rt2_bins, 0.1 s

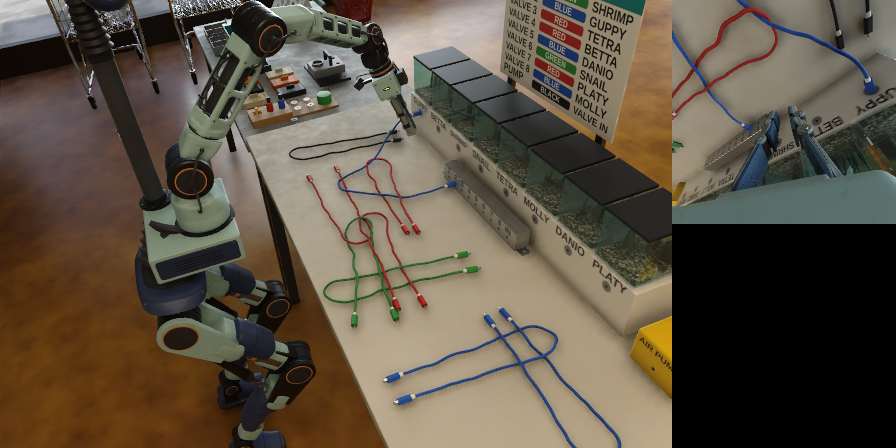R 643 108 134, 34 -15 -93, 43 90 1, 19. Base. Camera 72 -1158 929, 19 75 -63, 94 -33 -10

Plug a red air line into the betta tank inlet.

0 121 110 128 129 129 108 221 128 128 128
